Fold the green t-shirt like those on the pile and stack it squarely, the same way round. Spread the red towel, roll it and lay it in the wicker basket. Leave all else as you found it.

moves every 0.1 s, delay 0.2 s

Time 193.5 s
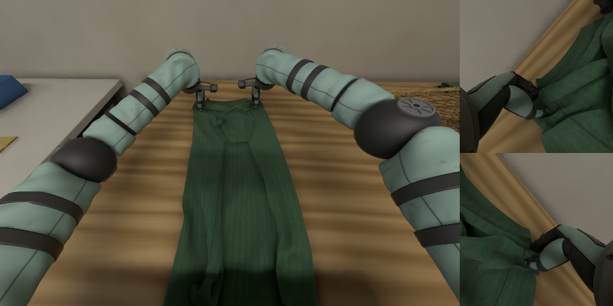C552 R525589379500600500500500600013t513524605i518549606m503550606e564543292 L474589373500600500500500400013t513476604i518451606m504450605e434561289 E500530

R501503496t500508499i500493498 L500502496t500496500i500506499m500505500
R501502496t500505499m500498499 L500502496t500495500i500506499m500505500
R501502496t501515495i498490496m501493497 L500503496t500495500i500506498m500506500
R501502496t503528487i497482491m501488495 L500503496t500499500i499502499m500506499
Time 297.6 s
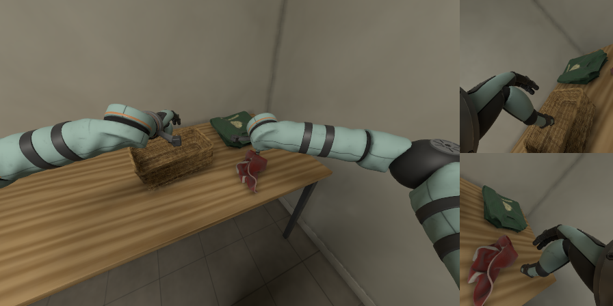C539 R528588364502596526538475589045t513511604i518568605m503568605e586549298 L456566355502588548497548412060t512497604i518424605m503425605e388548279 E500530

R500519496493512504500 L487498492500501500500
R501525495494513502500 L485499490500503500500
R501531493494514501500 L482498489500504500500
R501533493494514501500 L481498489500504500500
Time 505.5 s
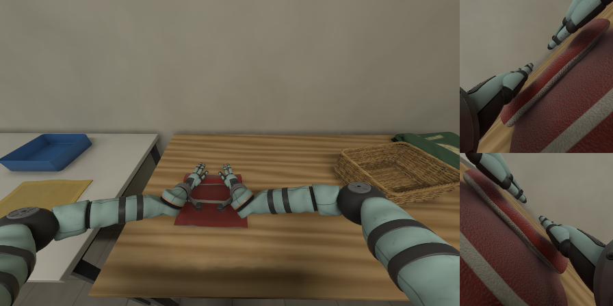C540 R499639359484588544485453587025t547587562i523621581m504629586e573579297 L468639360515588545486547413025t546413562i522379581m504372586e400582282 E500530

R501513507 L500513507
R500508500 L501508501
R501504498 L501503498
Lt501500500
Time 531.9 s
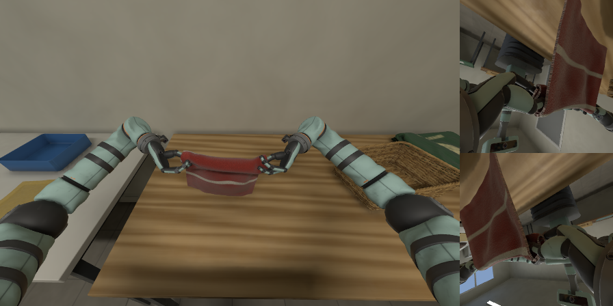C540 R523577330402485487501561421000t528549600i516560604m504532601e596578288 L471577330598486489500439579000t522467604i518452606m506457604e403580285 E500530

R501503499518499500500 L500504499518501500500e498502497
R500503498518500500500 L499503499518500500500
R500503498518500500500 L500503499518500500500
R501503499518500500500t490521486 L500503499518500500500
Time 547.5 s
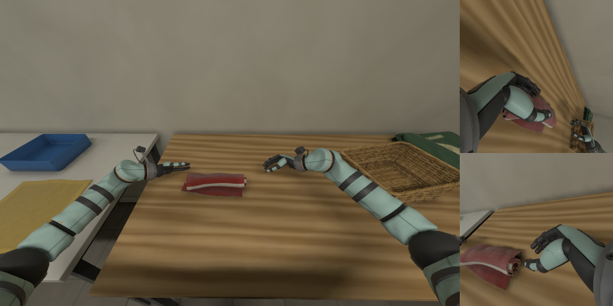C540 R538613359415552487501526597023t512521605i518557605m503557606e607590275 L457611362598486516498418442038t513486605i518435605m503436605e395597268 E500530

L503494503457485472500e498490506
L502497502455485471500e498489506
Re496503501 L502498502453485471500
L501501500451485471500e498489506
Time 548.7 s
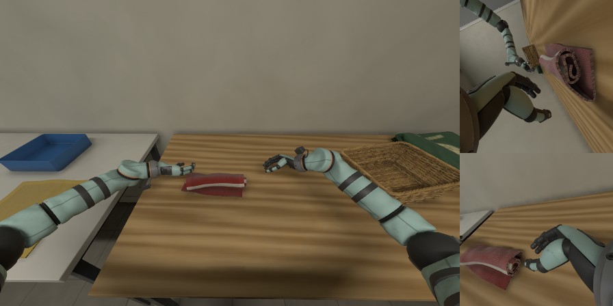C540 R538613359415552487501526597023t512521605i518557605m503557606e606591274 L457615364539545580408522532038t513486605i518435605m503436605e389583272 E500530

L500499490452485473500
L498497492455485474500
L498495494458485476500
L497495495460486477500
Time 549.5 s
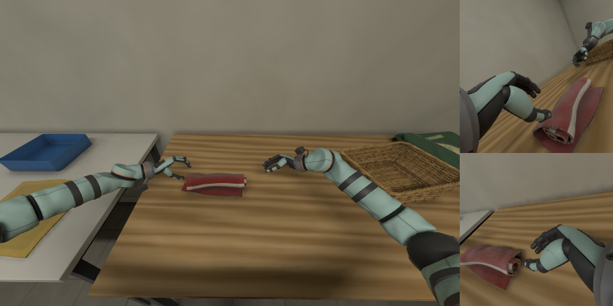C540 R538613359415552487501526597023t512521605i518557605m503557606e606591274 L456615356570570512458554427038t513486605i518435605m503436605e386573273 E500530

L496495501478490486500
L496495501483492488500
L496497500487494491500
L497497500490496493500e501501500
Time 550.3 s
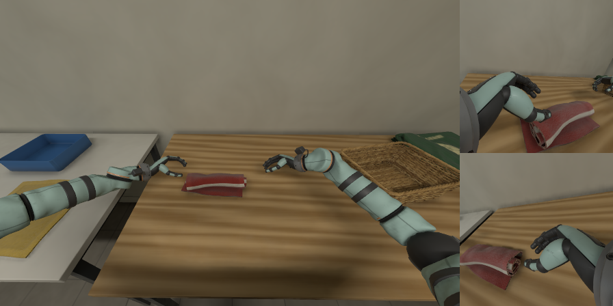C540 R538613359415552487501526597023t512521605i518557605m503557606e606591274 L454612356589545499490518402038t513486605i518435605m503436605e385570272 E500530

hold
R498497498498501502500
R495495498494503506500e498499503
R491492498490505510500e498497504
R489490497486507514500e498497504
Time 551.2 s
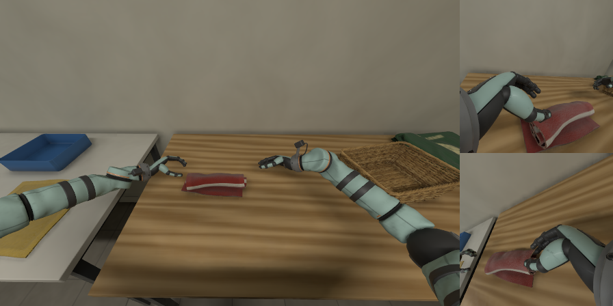C540 R532608358404524489503552585023t512521605i518557605m503557606e606590275 L453612356589545499490518402038t513486605i518435605m503436605e384570272 E500530

R486486499463515527500e497495505
R486486501458516528500e497494506
R487489501453516529500e497494507
R489491502449516530500e497493507
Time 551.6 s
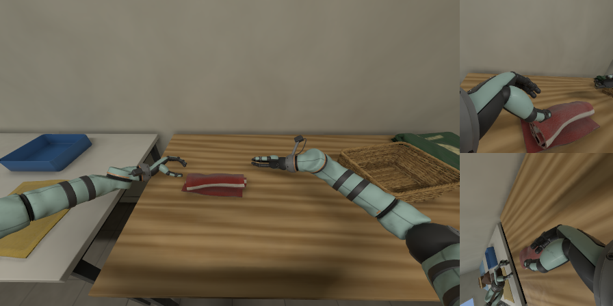C540 R525601359402484509490587548023t512521605i518557605m503557606e606588277 L453612357589545499490518402038t513486605i518435605m503436605e385570272 E500530

R491494503446516530500e497493506
R492498502442516530500e497493506
R493502501439516530500e497492506
R494505500437515530500e497492506
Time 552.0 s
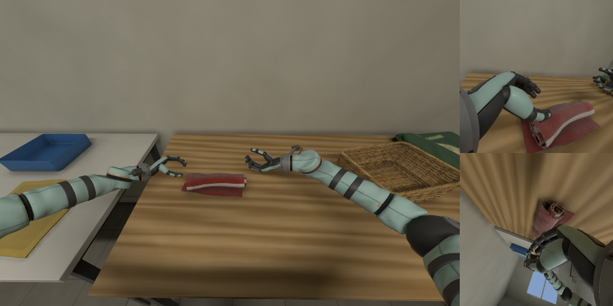C540 R521598362422468554451585480023t512521605i518557605m503557606e605584280 L453612356589545499490518402038t513486605i518435605m503436605e384570272 E500530

R495508498436515530500e497492506
R495509496435515530500e497492506 L501498499
R496509494435514529500
R496508493436514529500
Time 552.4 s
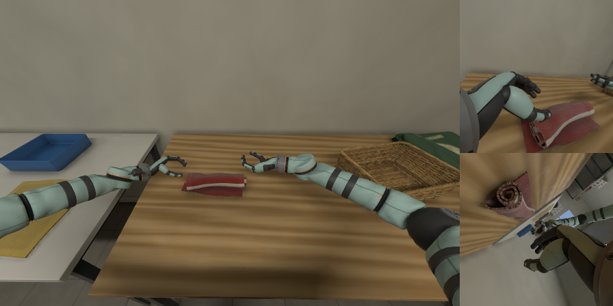C540 R519603363447509584417511446023t512521605i518557605m503557606e605580282 L453612356589545499490518402038t513486605i518435605m503436605e385570272 E500530

R496507493438514528500
R497506494440514527500
R498504495443514526500
R500503496447515525500
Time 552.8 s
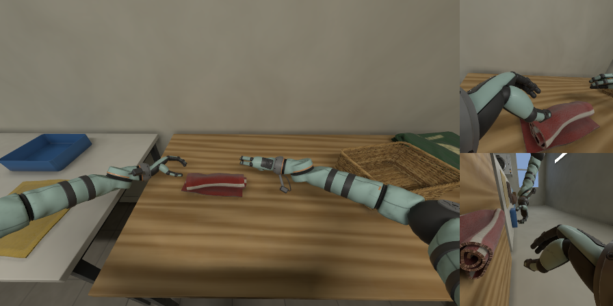C540 R517609360447561559421439493023t512521605i518557605m503557606e604577284 L454612356589545499490518402038t513486605i518435605m503436605e385570272 E500530

R501502497451515524500
R501501498456514523500
R502501500460513520500
R502501501465512517500e498497502
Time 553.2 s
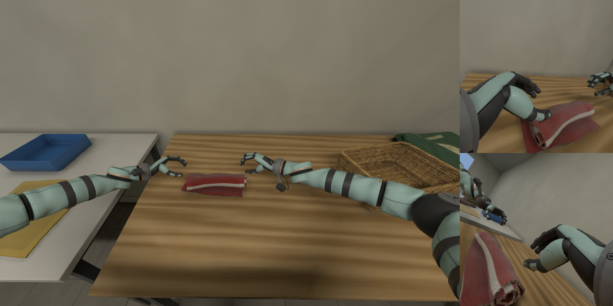C540 R516611358430569518453436561023t512521605i518557605m503557606e604573285 L454612356589545499490518402038t513486605i518435605m503436605e385570272 E500530

R503500501471510515500
R503501501477509513500
R503500501482508509500
R502500500487505506500
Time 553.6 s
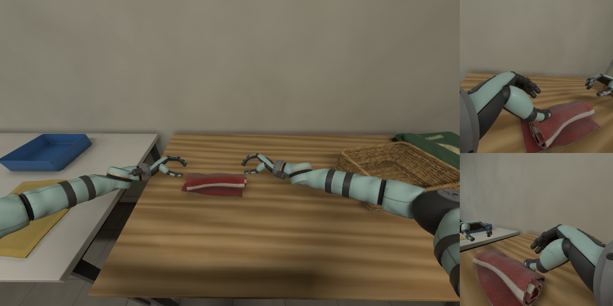C540 R517612358415553500479468592023t512521605i518557605m503557606e604571286 L454612356589545499490518402038t513486605i518435605m503436605e385570272 E500530

R501499499494503504500
R500498499498501501500
hold
hold
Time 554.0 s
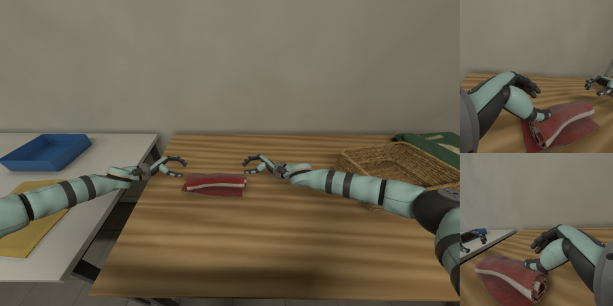C540 R517612358411545498488482598023t512521605i518557605m503557606e604571286 L454612356589545499490518402038t513486605i518435605m503436605e385570272 E500530

R500499499t500498500i500502500m500502500 L501499499t500502500i500497500m500497500
R499500499t500492500i500507500m500508500 L502500499t500508500i500492500m500491500
R498503498501500501500t500487500i500512500m500513500 L504502499t500513500i500487500m500486500
R497504498t501484500i500516500m500516500 L505504498t500517500i500484500m500484500
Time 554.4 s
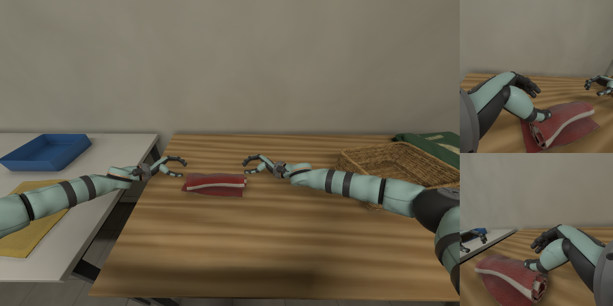C540 R517612359411546497488482598025t512520605i518559605m503558606e604570286 L454612356589545499490518402041t513487605i518434605m503434605e385570272 E500530

R497505498t501482500i500517500m500517500 L506504498501500499500t500517499i500485499m500484500
R496505499t500486500i500513500m500513500 L506504499i500490499
R496505499501500500500m500508499 L506505499
R497505498 L505505499
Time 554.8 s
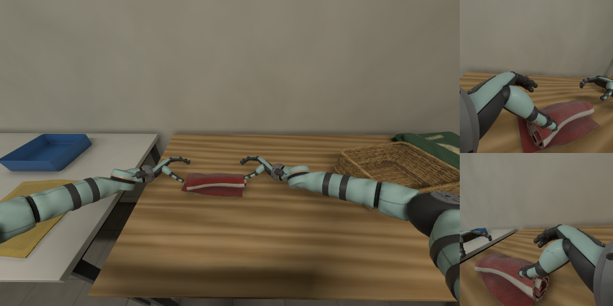C540 R515615358411545498488482598064t513501605i518578606m503578606e603573286 L456615356590545500490519402080t513507604i518415605m503414606e385572273 E500530

R497505498501500501500 L505505498501500500500
R497505498 L505505498
R498506499 L504506499501500499500
R498507499501500501500 L503507499
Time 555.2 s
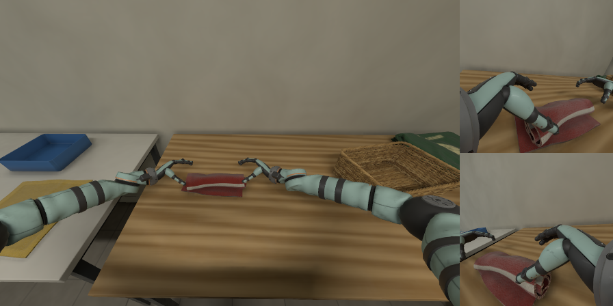C540 R514618358410544498488480597074t512496605i518582606m503583605e601576286 L458617356590544500490520402081t513510603i518412605m503412606e387575273 E500530

R498506498 L503506499
R499506498 L502506498
R499507499 L501506498501500499500
R499507499501500501500 L502506499
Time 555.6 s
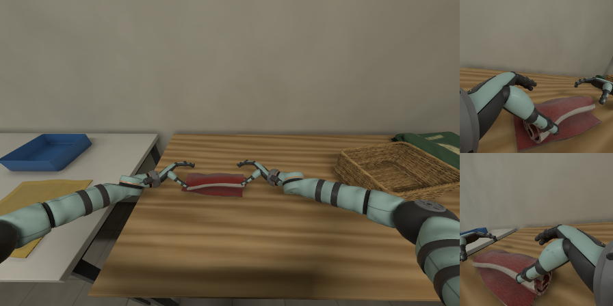C540 R513621358410544498488479597074t512496605i518582606m503583605e600580285 L460621356590544500490520403081t513510603i518412605m503412606e388579273 E500530

R499506499 L502507499
R499506499 L501507499501500500500
R500507498 L501506499
R500507498501500501500 L501506499
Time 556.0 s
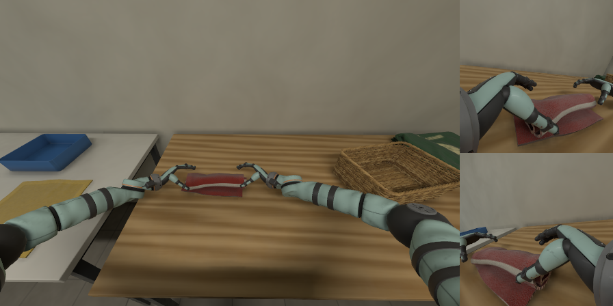C540 R512625358410543499488478597074t512496605i518582606m503583605e598583285 L460625356590543500490521403081t513510603i518412605m503412606e390582273 E500530

R500506499 L500506499
R500506499 L500506499
R500506498 L501507499
R500506499 L501506499
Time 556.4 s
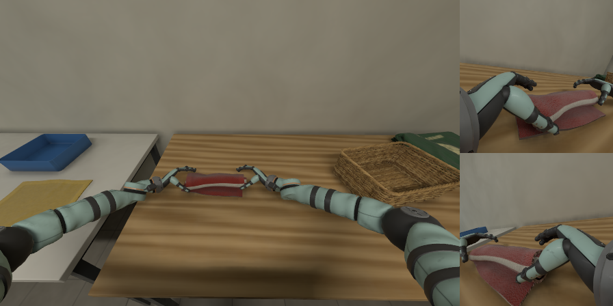C540 R512628358409542499489477597074t512496605i518582606m503583605e597586285 L460628356590543501490522403081t513510603i518412605m503412606e391585273 E500530

R501504499 L500504498
R501502499 L500502498
Rm500499500
Rt500505501i499497501m500497501
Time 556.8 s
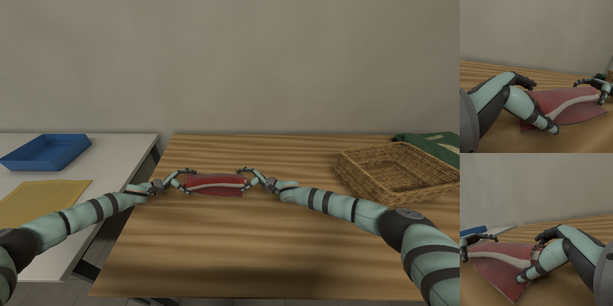C540 R512631358409542499488477597074t512496605i518582606m503583605e595587285 L460631356590543501490522403081t513510603i518412605m503412606e392587273 E500530

Rt501510502i499494501m500496501
Rt501511501i500493501m500496500
hold
hold
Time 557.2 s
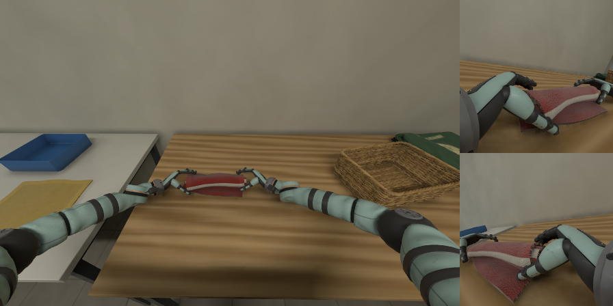C540 R512632358409542499488477597064t513502606i517578607m503580606e595587285 L460631356590543501490522403081t513510603i518412605m503412606e393587273 E500530

Rt499499499i500500499m500499500
Rt499497499 Lt500496501i500501500
Rt500509500i500493500m500495500 Lt500491501i500505501m500504500
Rt501525496i499483499m500489499 Li500506501
Rt502533493i499478497m500486498 Lt500494500i500506500m500504499
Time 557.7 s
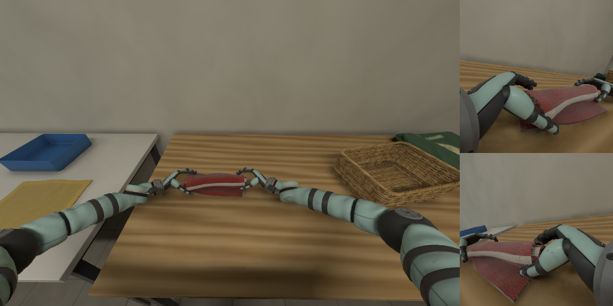C540 R512631358409542499489477597058t513506606i518575606m503577605e595587285 L460631356590543501490522403081t513508604i518413605m503412606e393587273 E500530

Rt503533487i499474492m500481497 Lt500495500i500505500m500504500
Rt503525488i500478492m500480496 Lt500495500i500504500m500505500
Ri500480493m501484497 Lt500494500i500505500m500505500
Rt502520490i500480493m501488497 Lt500494500m500505500
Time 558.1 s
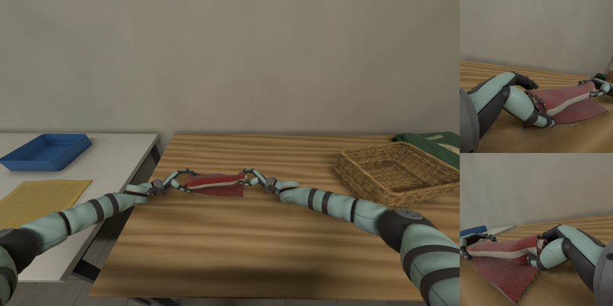C540 R512631358409542499489477597013t514532601i517556604m503560603e595587285 L460631356590543501490522403067t513499604i518421605m503417605e393587273 E500530

R500498498t502521489i500480493m501489497 Lt500494500i500504500m500505500
Rt502523488i500480492m500488496 Lt500495500i500505500m500505500
Rt501524488i499479492m500487497 Lt500496500i500505500m500505500
Ri497479491m500487496 Lt500496500i500504500m500505500
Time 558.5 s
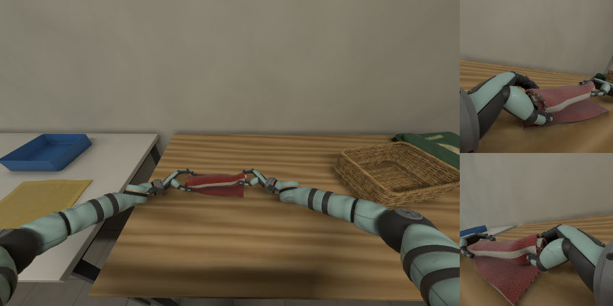C540 R512631358409542499488477597010t516532602i519554604m504556604e595587285 L460631356590543501490522403055t513492604i518426605m503424605e393587273 E500530

Rt501526487i496479491m500486495 Lt500496500i500505500m500505500
Rt501527486i495479491m500486495 Li500505500m500505500
Lt499496500i500505500m500505500
Ri498478491 Li500505500m500505500
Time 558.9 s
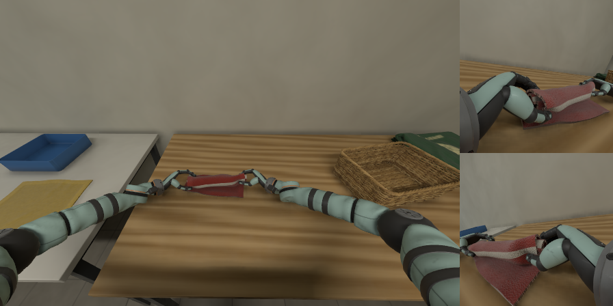C540 R512631358409542499488478597010t515531602i518553605m503554605e595587285 L460631356590543501490522403045t513488604i518432605m503429605e393587273 E500530

Rt501528485m501486494 Lt500496500i500505500m500505500
Rt501529485i496478490m501485494 Lt500496500i500505500m500505500
Ri501477490 Lt500496500i500506500m500505500
Lt500496500i500506500m500505500
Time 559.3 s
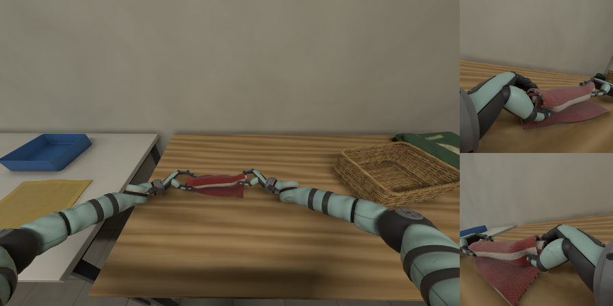C540 R512631358409542499488477597009t513530602i514552605m503553605e595587285 L460631356590543501490522403036t513485605i518438606m503435605e393587273 E500530

Lt500496500i500506500m500505500
Rt503530484 Lt499495500i500507500m500505500
Ri499477489 Lt499495500i500507500m500506500
Lt499494500i500508500m500506500
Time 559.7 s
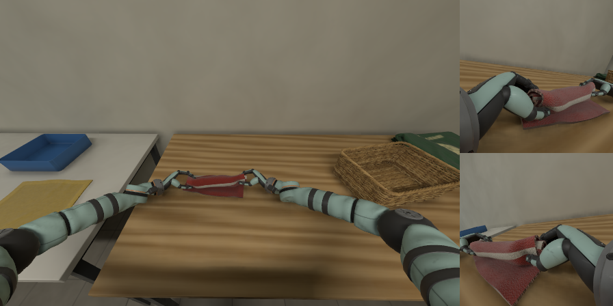C540 R512631358409542499488477597009t515530603i517551605m503552606e595587285 L460631356590543501490522403028t514482605i518443606m504440606e393587273 E500530

Lt499494499i500508499m500506499
Lt499493499i500509499m500507499
Lt499497499i500509499
Li499504498m500506499
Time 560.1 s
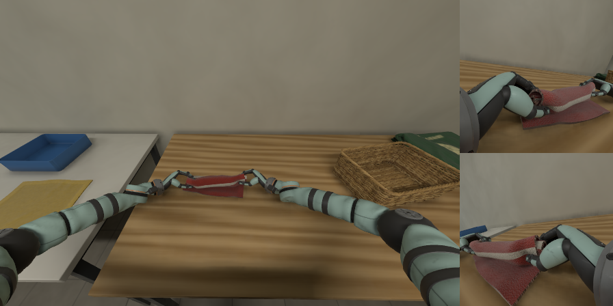C540 R512631358409542499488477597009t515530603i518551605m503552606e595587285 L460631356590543501490522403020t514480605i518449607m504446606e393587273 E500530

Li499503498m500507499
hold
Lt499494499i500505499m500502499
Lt500480495i499514495m500506497
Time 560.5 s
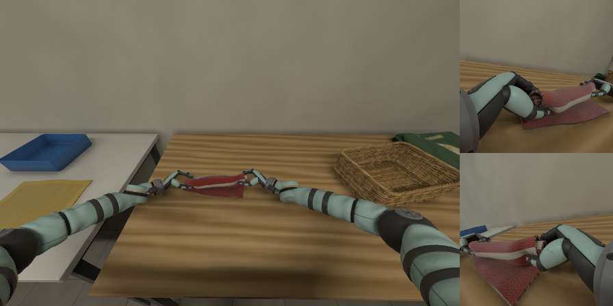C540 R512631358409542499488477597009t515530603i518551605m503552606e595587285 L460631356590543501490522403019t514482605i518451606m503449606e393587273 E500530

Lt502467488i498522490m501511494
Lt503462482i498526486m501514493
Lt503464483
hold
Lt503465483i497525487m500512494
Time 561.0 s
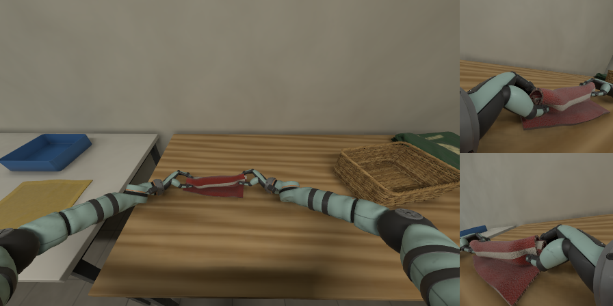C540 R512631358409542499488477597009t515530603i518551605m503552606e595587285 L460631356590543501490522403012t515477604i518454606m504451605e393587273 E500530

L500498499t503464483i497526487m500513494
hold
Lt502463482i496527486m498513494
Li496527486m498513494
Lt503462481m499514493
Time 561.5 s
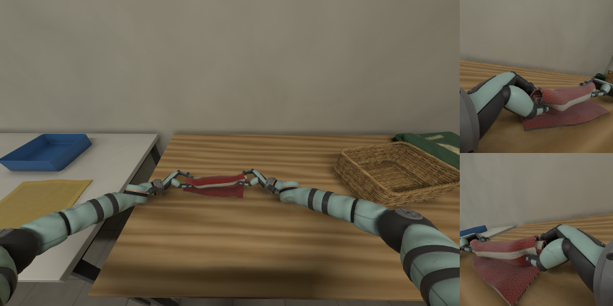C540 R512631358409542499488477597009t515530603i518551605m503552606e595587285 L460631356590543501490522403011t515477605i519455606m506453605e393587273 E500530

R500498499 Lt503461481i496527485
hold
hold
R501498499
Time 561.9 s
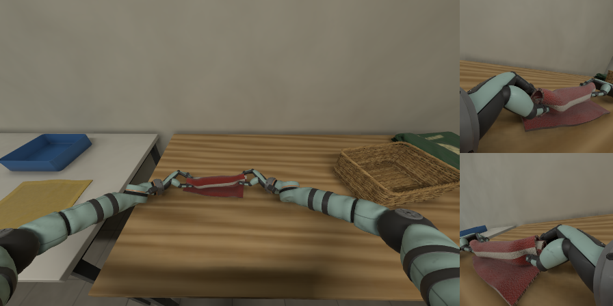C540 R512631358409542499488477597009t515530603i518551605m503552606e595587285 L460631356590543501491522403010t515478605i518456606m508454605e393587273 E500530

hold
L500498499
R500498499
hold
L501498499
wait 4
R501497498 L500498498
hold
R500498499 L500498499
